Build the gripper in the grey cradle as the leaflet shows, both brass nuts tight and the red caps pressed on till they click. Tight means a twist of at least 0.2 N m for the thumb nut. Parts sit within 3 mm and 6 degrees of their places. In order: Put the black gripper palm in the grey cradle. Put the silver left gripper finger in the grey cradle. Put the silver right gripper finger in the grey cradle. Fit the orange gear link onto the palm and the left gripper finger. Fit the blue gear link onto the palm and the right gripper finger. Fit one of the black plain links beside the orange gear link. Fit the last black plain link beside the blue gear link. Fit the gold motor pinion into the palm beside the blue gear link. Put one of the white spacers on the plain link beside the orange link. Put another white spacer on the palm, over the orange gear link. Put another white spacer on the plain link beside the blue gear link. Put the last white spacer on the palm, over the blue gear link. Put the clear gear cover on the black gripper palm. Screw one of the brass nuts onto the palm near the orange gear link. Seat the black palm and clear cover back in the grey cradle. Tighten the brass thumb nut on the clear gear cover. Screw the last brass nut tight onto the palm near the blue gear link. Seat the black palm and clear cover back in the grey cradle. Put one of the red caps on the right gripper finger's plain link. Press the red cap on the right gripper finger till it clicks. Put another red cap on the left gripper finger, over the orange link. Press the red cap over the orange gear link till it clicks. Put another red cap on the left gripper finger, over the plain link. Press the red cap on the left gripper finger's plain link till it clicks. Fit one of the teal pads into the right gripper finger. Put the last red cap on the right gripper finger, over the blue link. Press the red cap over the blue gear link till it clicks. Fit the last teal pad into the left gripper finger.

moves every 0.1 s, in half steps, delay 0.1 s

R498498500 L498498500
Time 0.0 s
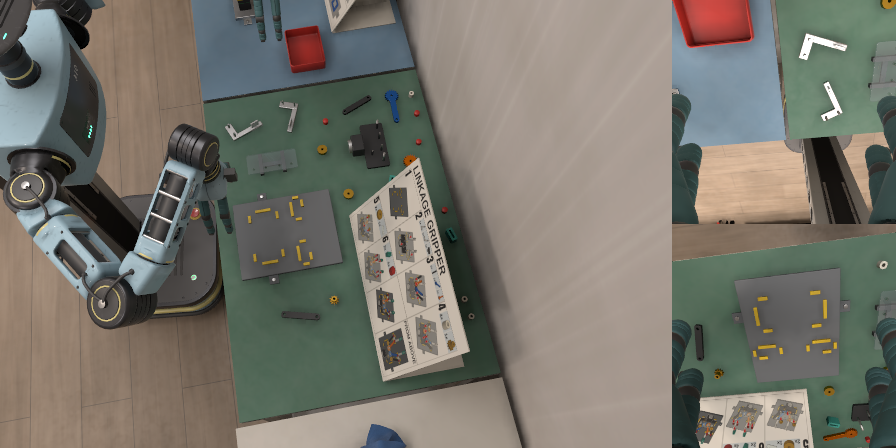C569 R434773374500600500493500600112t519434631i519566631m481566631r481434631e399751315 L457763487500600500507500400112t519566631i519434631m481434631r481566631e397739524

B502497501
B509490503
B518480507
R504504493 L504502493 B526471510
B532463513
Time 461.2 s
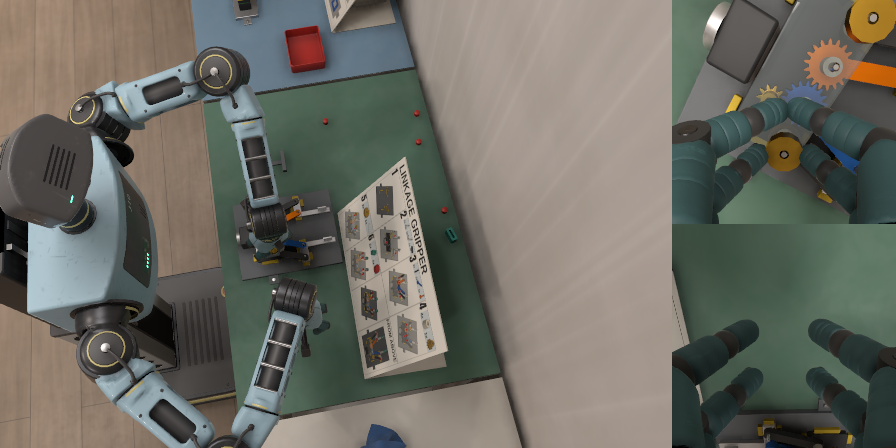C569 R476816317501600498401500483030t518477631i519523631m481523631r481477631e448760247 L453827370488598515581501559000t519509628i519495626m481482631r481518630e439732423

L511498503500608498500
L511498503502608500500
L513498501502608500500e498492499
L512498499500608500500e496490501
L512498497500608500500
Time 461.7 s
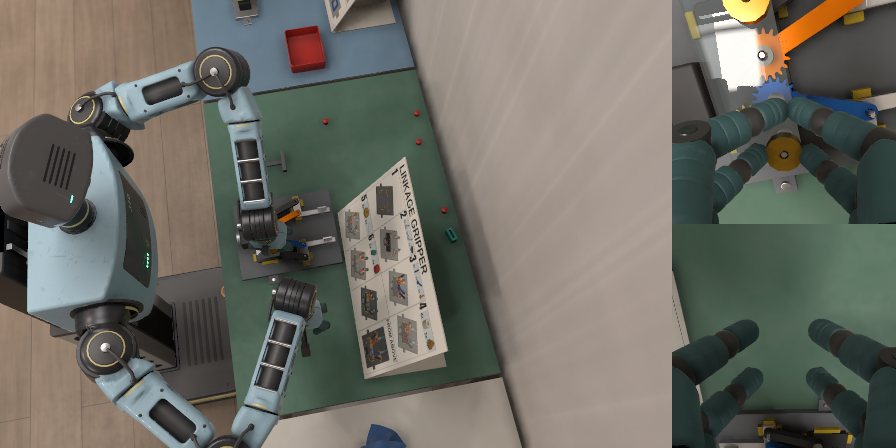C569 R476816317501600498401500483030t518477631i519523631m481523631r481477631e448760247 L456827371502598519599500488000t519509628i519495626m481482631r481518630e439731423

L511498495500608498500
L509498494500608498500
L508498492500608498500
L506498490500608500500
L505498488500608500500
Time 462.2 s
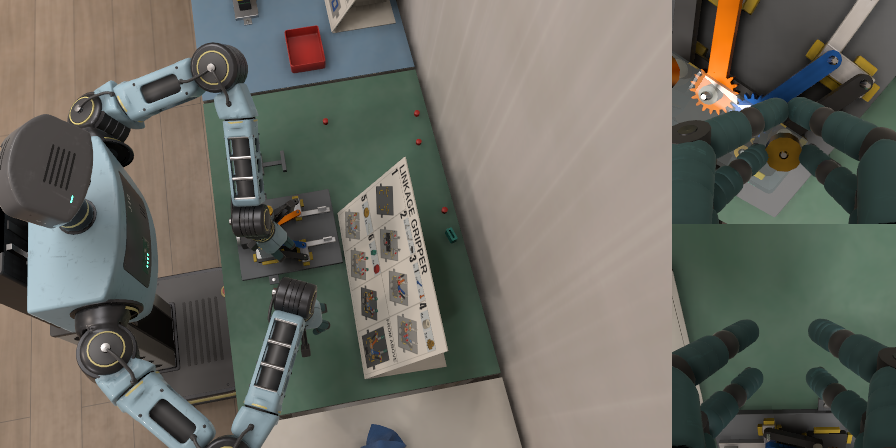C569 R476815317501600498401500483030t518477631i519523631m481523631r481477631e448760247 L459827369514598513565500424000t519509628i519495626m481482631r481518630e438730424

L503498489498608500500e492496518
L502498489498602500500
L500498492500574500500
hold
L498498499500518500500
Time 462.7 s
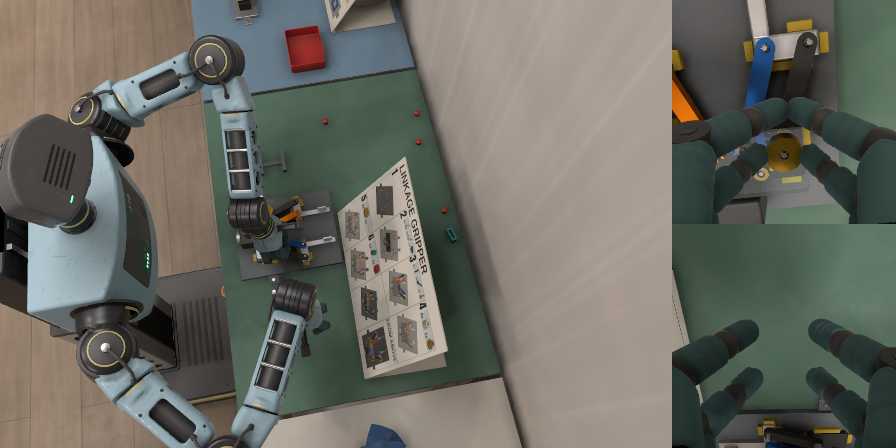C569 R476815317501600498401500483030t518477631i519523631m481523631r481477631e448760247 L460827367519598500501500400000t519509628i519495626m481482631r481518630e437729428

hold
hold
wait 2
Lt500503501i500496502m500510497r500491497
Lt500511502i500487503m500500499r500500499
Lt500515503i500481504m500493500r500507500
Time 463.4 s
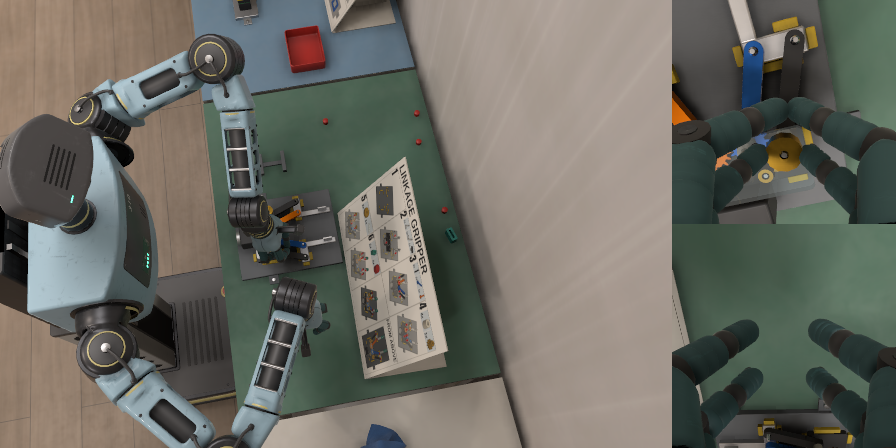C569 R476816317501600498401500483030t518477631i519523631m481523631r481477631e448760247 L460827366519598499493500400000t519509628i519495627m481482631r481518631e437729428

Lt500513502i500483503m500492500r500507500
Li500489502m500493500r500507500
Lm500497500r500503500
hold
hold
